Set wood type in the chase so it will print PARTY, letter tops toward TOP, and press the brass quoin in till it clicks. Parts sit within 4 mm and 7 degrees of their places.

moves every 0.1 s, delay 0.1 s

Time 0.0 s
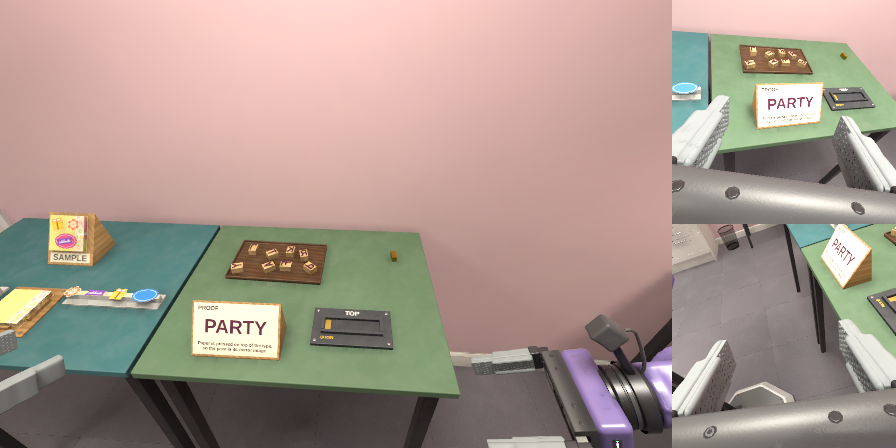C535 R545604305411543514518506598094e629604225 L402594315537537585592496462094e436510256 E501535

hold
B501500497
B504500489
B507500476
L501500502 B511500463
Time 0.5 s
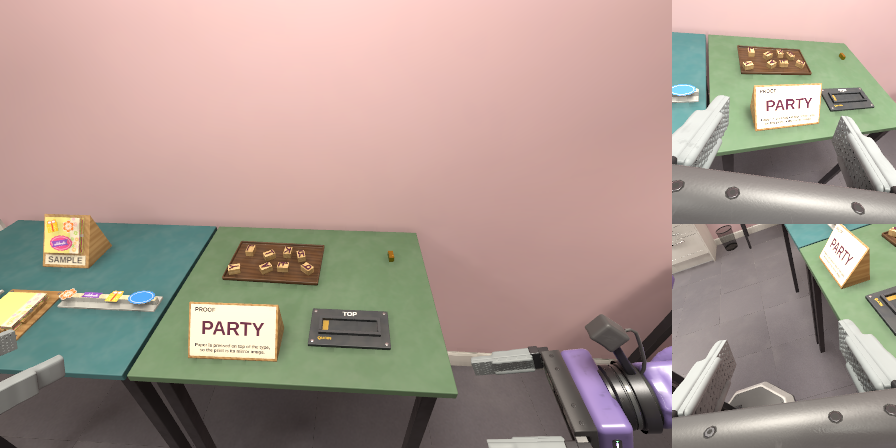C535 R545604305411543514518505598094e629604226 L402594316537537585592496462094e436510256 E501535

B515499452
R502500501 L502500502 B518499442
B521499434
R501500500 B523499428
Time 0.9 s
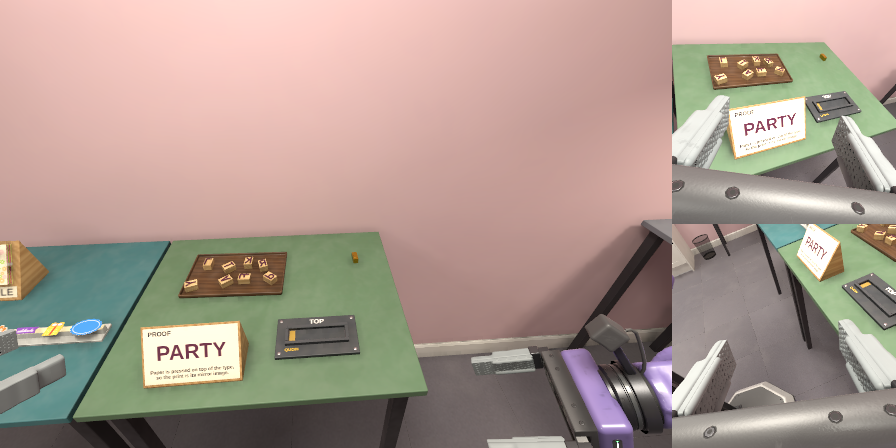C535 R545604305411543514518506598094e629604227 L402594316537537585592496462094e435510253 E501535

B525498422
L501500501 B525498418
B526498417
R501500499 B526498419
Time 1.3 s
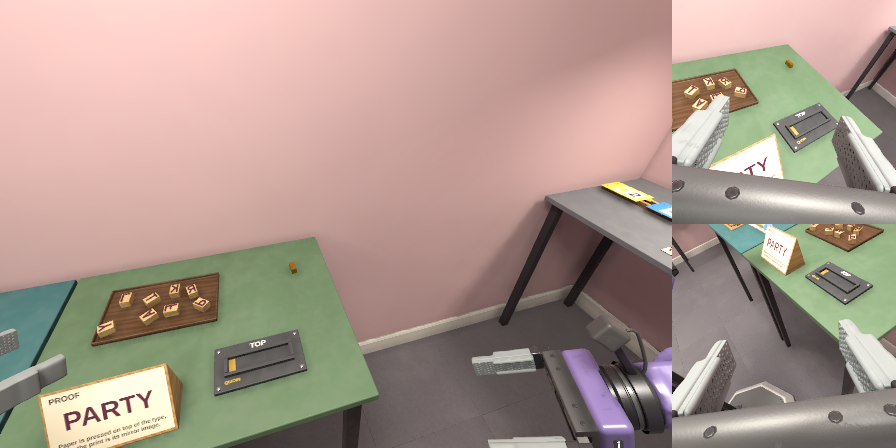C535 R545604305411543514518506598094e629604227 L403594316537537585592496462094e435510253 E501535

R501500499 B525498420
B524498424
B522498430
B520498438
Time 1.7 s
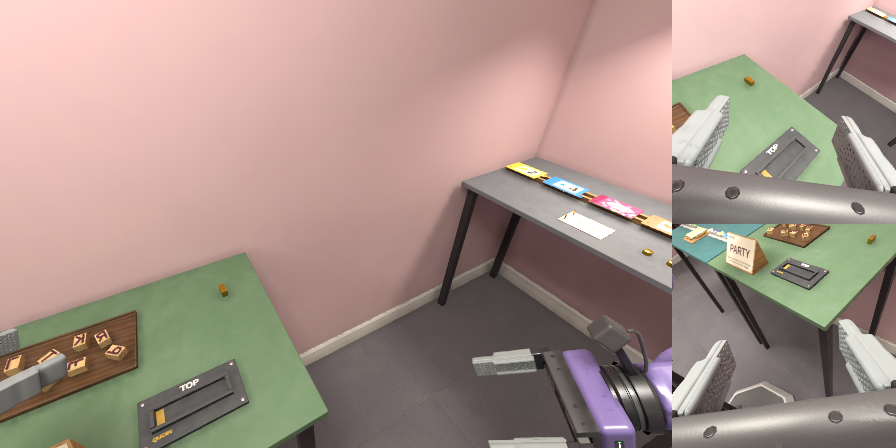C535 R545604305411543514518506598094e629605226 L403594316537537585592496462094e435510253 E501535

B517499447
L499500498 B513499458
B510499469
R498499499 B506499480
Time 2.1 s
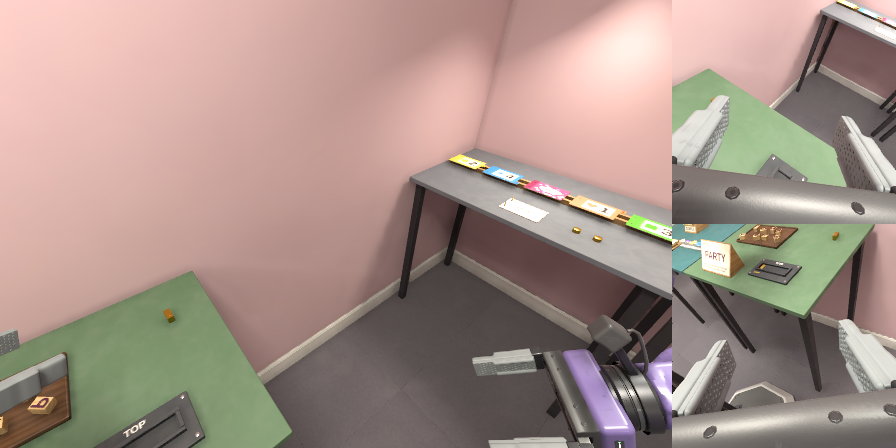C535 R545604305411543514518506598094e629605225 L402594316537537585592496462094e435510254 E501535

L499499498
R498500500 L498499498
L498499498
L499500499
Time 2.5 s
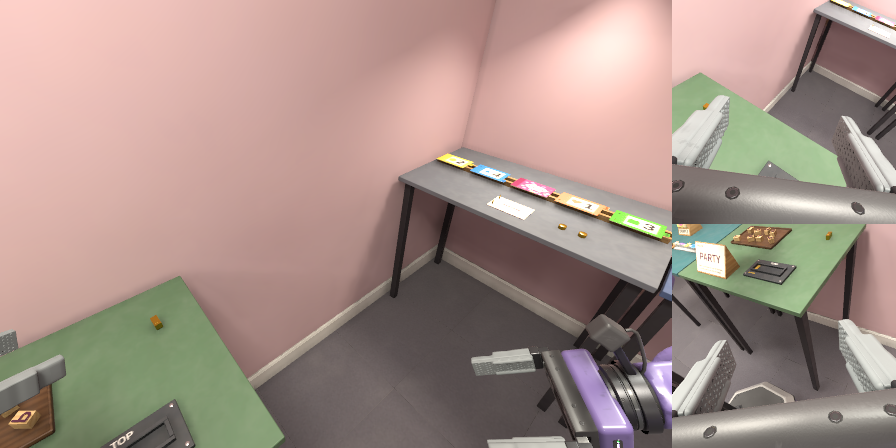C535 R545604305411543514518506598094e629604225 L402594315537537585592496462094e436510256 E501535

hold
hold
hold
hold
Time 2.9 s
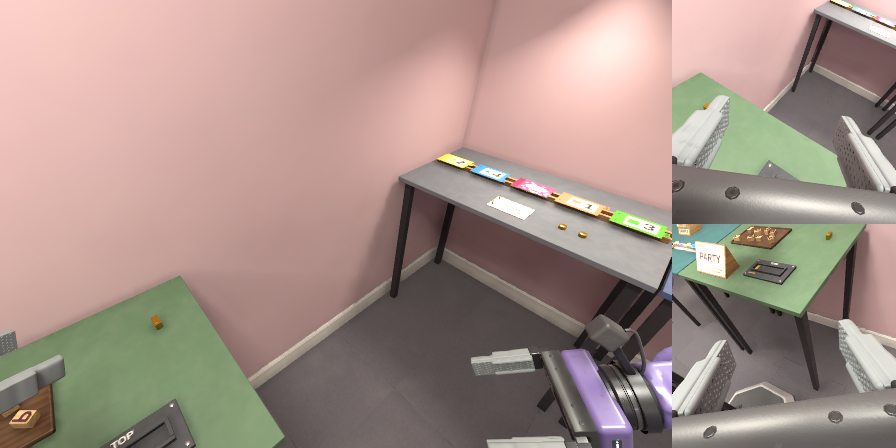C535 R545604305411543514518506598094e629604225 L402594315537537585592496462094e435510256 E501535

hold
E509503
E532510
E566521
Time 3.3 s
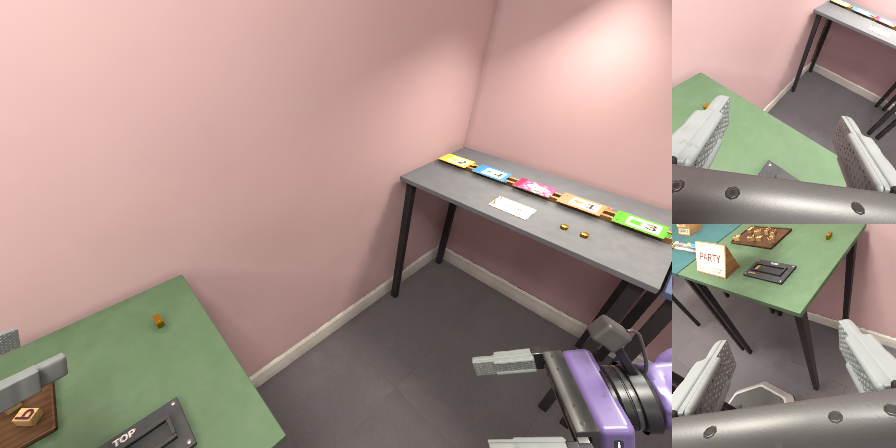C535 R546604304411543515519506598094e629604223 L403594317538537585592496461094e436510257 E502535

E600531
E627539
E640543
E638543
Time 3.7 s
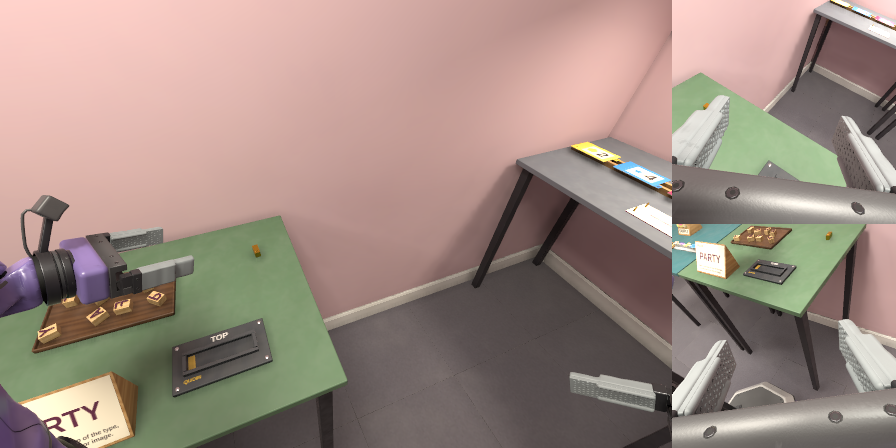C542 R570602282424543549556506583094e614602175 L443592349568537563569496428094e450508281 E525542

E621538
E591529
hold
hold
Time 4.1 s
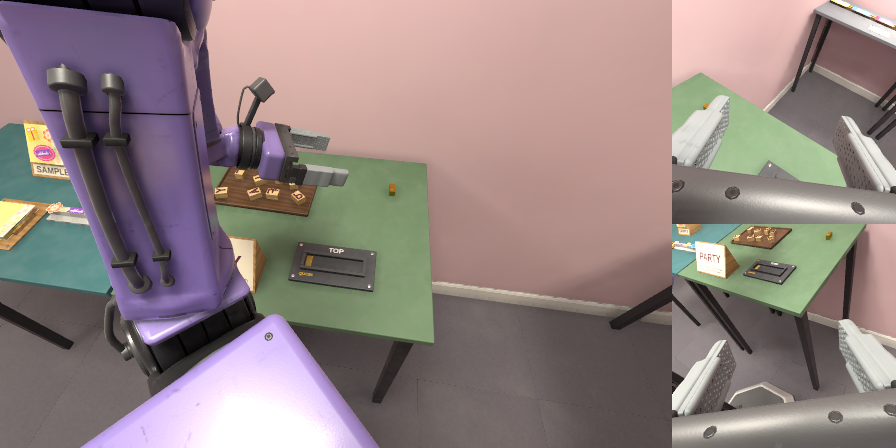C551 R584600245455543579588506547094e573600129 L503589364590537524527496404094e477506301 E553551

hold
hold
hold
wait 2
L495508513500499501500e510505518
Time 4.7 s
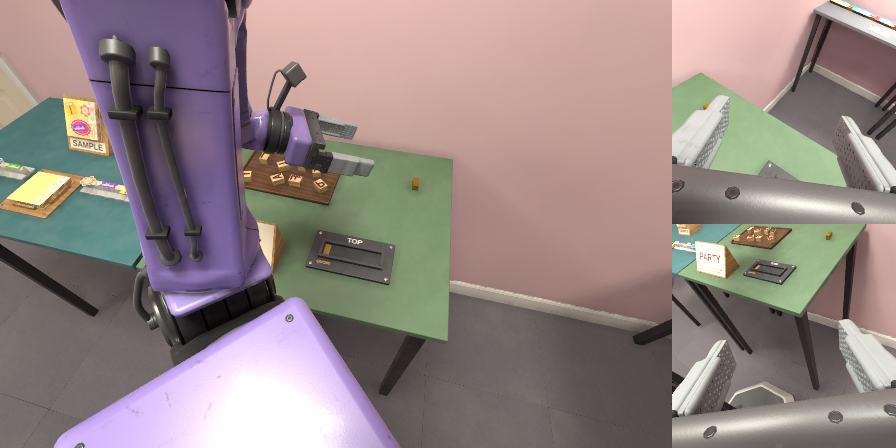C552 R584600241460543581591506542094e567600126 L510589364591537519522496403094e481505302 E556552

L490518526499498503500e521513537
L484533542499496507500e529522553
L481545551498493511460e528527556
L478555554497490515460e526531553
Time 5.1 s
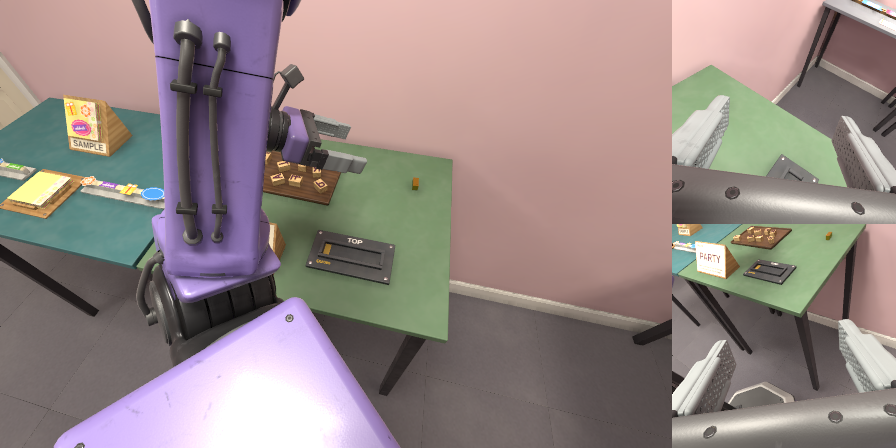C552 R584600241460543581591505542094e567600126 L507596372589541521525496403091e486508312 E556552

L477559553495488518471e526534548
L477562550494487520500e527537543
L478563550494486521500e528541538
L478565548493485521500e527544535
